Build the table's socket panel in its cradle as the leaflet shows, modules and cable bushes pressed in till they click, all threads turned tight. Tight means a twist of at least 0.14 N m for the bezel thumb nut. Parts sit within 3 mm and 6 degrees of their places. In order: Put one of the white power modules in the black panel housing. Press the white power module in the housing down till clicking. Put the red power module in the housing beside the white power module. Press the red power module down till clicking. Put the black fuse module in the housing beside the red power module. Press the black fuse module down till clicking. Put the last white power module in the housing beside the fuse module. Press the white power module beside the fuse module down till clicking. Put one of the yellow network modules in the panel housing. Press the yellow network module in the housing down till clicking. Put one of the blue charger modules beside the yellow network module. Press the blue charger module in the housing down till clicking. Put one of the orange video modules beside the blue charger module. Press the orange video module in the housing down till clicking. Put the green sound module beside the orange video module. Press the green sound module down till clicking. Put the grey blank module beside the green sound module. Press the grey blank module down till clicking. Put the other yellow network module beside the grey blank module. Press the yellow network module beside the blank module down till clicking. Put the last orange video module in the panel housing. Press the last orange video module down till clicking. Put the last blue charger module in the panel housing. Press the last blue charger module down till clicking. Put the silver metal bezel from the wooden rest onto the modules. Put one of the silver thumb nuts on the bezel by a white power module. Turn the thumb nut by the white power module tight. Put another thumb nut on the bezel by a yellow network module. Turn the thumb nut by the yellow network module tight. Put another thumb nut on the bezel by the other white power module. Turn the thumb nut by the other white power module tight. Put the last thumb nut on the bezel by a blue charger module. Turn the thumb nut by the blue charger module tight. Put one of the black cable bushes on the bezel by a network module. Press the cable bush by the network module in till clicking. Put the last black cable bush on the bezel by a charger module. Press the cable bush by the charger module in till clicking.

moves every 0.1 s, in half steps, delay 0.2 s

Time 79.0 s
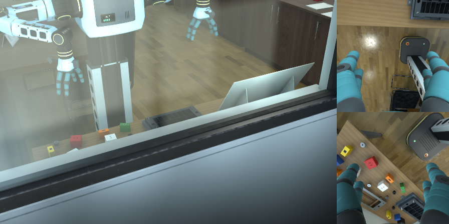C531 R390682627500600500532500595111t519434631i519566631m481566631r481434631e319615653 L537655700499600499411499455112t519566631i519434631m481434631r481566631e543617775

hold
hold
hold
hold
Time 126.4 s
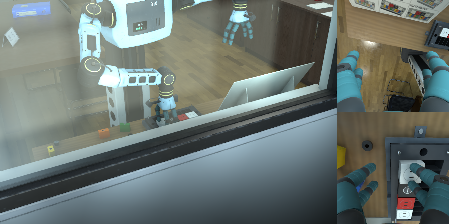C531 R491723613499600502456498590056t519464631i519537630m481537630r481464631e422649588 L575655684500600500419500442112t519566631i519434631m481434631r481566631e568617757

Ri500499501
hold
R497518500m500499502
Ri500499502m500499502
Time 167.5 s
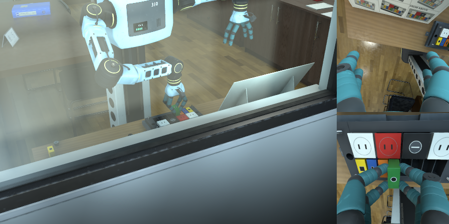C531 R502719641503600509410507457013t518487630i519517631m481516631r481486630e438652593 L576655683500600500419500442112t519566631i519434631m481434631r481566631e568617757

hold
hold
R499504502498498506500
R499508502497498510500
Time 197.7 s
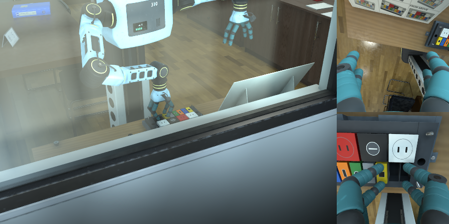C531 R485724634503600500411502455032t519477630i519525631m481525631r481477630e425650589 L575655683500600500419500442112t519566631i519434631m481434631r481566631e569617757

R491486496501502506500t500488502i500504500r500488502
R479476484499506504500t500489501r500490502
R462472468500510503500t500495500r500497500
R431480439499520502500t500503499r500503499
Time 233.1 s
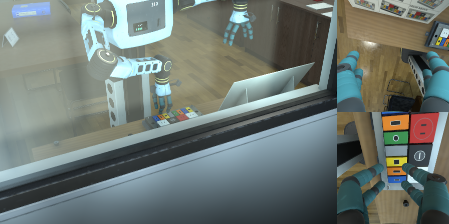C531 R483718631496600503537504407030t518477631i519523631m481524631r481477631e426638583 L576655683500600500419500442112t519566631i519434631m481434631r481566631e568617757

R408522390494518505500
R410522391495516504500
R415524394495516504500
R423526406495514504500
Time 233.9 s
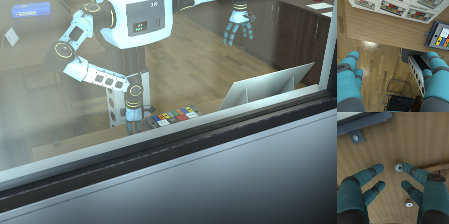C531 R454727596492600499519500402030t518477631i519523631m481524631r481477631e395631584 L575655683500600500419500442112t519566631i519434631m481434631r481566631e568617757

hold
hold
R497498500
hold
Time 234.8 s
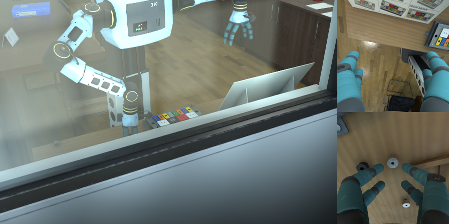C531 R452731594492600498518500402030t518477631i519523631m481524631r481477631e395632584 L575655683500600500419500442112t519566631i519434631m481434631r481566631e568617757

R499510502
R497506500
hold
hold
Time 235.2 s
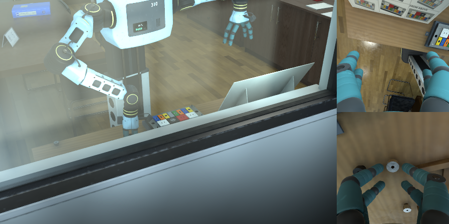C531 R452733594492600498518500402030t518477631i519523631m481524631r481477631e396633584 L575655683500600500419500442112t519566631i519434631m481434631r481566631e568617757

R499500502
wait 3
Rt500505500i500494500m500494500r500505500
Rt500502500i500498500m500498500r500501500
Rt500504499i500493498m500492498r500507498
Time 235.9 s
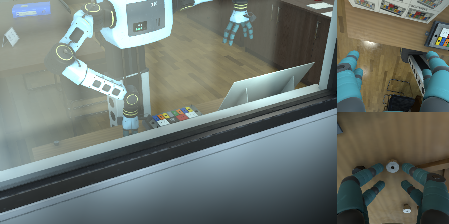C531 R452734594492600498518500402029t518478631i519523631m481523631r481478631e396633584 L575655683500600500419500442112t519566631i519434631m481434631r481566631e568617757

Rt500504500i500495500m500495500r500504500
Rr500503501
Rm500497501r500502501
Rt500498501i500502501m500496501r500503501
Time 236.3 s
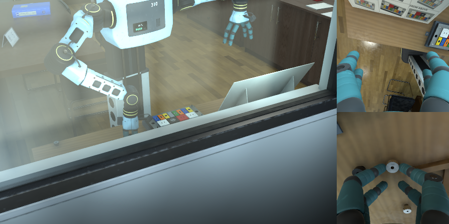C531 R452734594492600498518500402018t518482631i519517631m481516631r481483630e396633584 L575655683500600500419500442112t519566631i519434631m481434631r481566631e568617757

Ri500502500m500497500r500504500
Rt500503499i500494498m500495498r500504498
Rt500509497i500486495m500490495r500510496
Rt500513496i500481493m500485493r500514494
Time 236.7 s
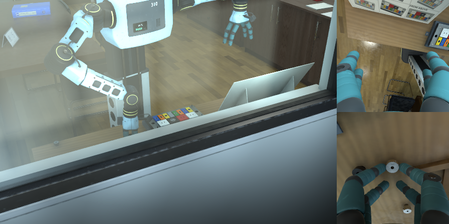C531 R452734594492600498518500402020t518481631i519518631m481513631r481486631e396633584 L575655683500600500419500442112t519566631i519434631m481434631r481566631e568617757

Ri500484494m500488495
R499494502i500484494
R500476503
R505454504500498500500
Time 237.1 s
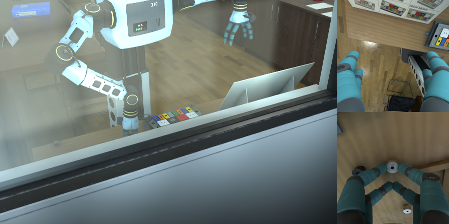C531 R452733594492600498518500402014t518484631i519515631m481505628r481493628e396633584 L575655683500600500419500442112t519566631i519434631m481434631r481566631e568617757

R526438512501484498500i500483493e507472490
R552432525501464498500e531474483
R584444539501444498500
R605460550503432500500
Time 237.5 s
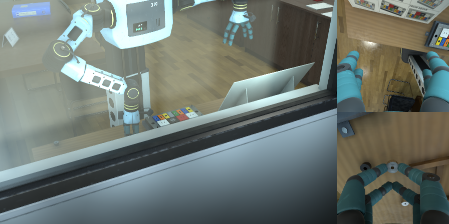C531 R456724596493600498527500404014t518484631i519515631m481505628r481493628e397629583 L575655683500600500419500442112t519566631i519434631m481434631r481566631e568618757

R621478560504424498500
R631486562502420497500
R633492566501418496500
R635492568500418497500
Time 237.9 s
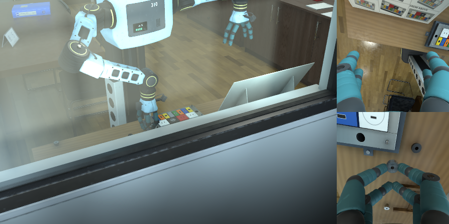C531 R480719606495600496571501429014t518484631i519515631m481505628r481493628e417630580 L576655683500600500419500442112t519566631i519434631m481434631r481566631e568618757

R633494566500418497500
R634494565500418497500
R634494565500418497500
R633494564498418496500
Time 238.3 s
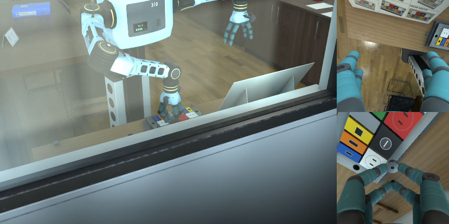C531 R501718616497600494594501466014t518484631i519515631m481505628r481493628e442632585 L576655683500600500419500442112t519566631i519434631m481434631r481566631e568618757

R625496560498422496500
R613500556497430498500
R588506542497446498500
R561510529498464496500
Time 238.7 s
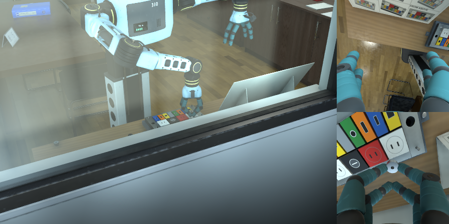C531 R524718627501600493599501514014t518484631i519515631m481505628r481493628e462633597 L576655683500600500419500442112t519566631i519434631m481434631r481566631e568618757

R532510514
R511506506500494497500
hold
hold
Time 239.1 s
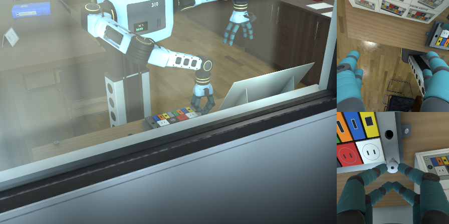C531 R533719631502600492596500529014t518484631i519515631m481505628r481493628e468635604 L576655683500600500419500442112t519566631i519434631m481434631r481566631e568618757

hold
R498502499503500500500
R498506499506500499500
R497508498
R497508498503500500500
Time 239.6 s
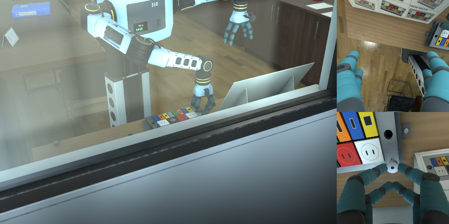C531 R533720631503600493595499530014t518484631i519515631m481505628r481493628e467635604 L576655683500600500419500442112t519566631i519434631m481434631r481566631e568618757

R496508499
R497508500
hold
hold
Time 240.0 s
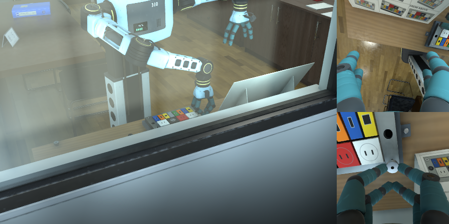C531 R533721631503600495595499530014t518484631i519515631m481505628r481493628e467636604 L576655683500600500419500442112t519566631i519434631m481434631r481566631e568618757

hold
R497502500
R497504500
R497506500
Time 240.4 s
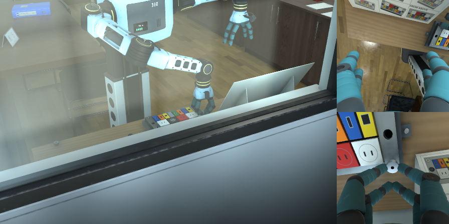C531 R533722631503600495596499530014t518484631i519515631m481505628r481493628e467637604 L576655683500600500419500442112t519566631i519434631m481434631r481566631e568618757

R496506502500508500500
R490504500500548500500
R483500499500592500500
R479500501500624500500
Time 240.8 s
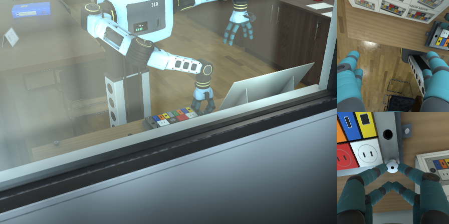C531 R533723631502600495596499526014t518484631i519515631m481505628r481493628e467637605 L576655683500600500419500442112t519566631i519434631m481434631r481566631e568618757

R476500505500636500500
R477500510500640500500
R480500513500640500500
R484500518500640500500
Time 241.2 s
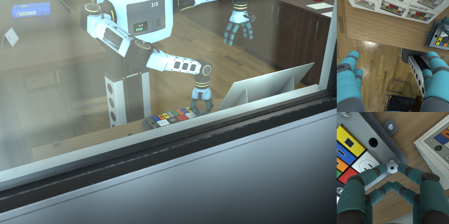C531 R529723631498600495589499455014t518484631i519515631m481505628r481493628e466639604 L576655683500600500419500442112t519566631i519434631m481434631r481566631e568618757

R487500520500640500500
R491500521500640500500
R496502522500638500500
R501500521500638500500
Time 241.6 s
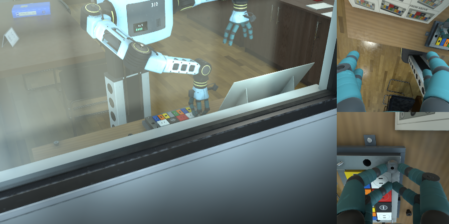C531 R527723635495600499513499401014t518484631i519515631m481505628r481493628e464643605 L576655683500600500419500442112t519566631i519434631m481434631r481566631e568618757

R504500521500640500500
R511500519500640500500
R513502515500640500500e497528518
R516502512500638500500e495528519
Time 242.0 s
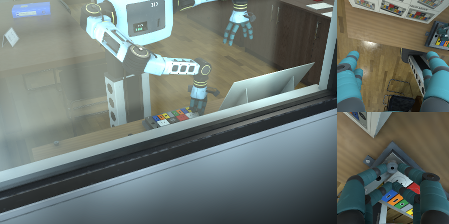C531 R527723638495600503442499418014t518484631i519515631m481505628r481493628e463646606 L576655683500600500419500442112t519566631i519434631m481434631r481566631e568618757

R518500509500638500500
R520500503500638500500
R520502497500640500500
R518502493500640500500
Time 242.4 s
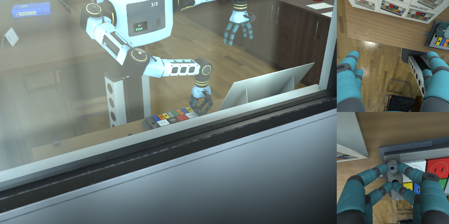C531 R531723640498600506401499490014t518484631i519515631m481505628r481493628e462650609 L576655683500600500419500442112t519566631i519434631m481434631r481566631e568617757

R517502491500640500500
R514500485498640499500
R511500483498640499500
R506502479498638499500
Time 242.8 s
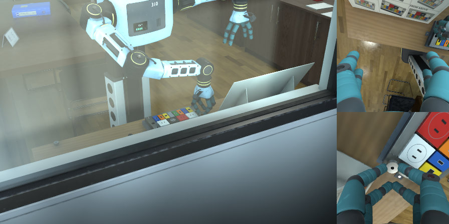C531 R535723639503600505428499569014t518484631i519515631m481505628r481493628e462654611 L576655683500600500419500442112t519566631i519434631m481434631r481566631e568617757

R501502478500638500500
R497500478500638500500
R491500478500640500500e487528517
R487502480498640499500
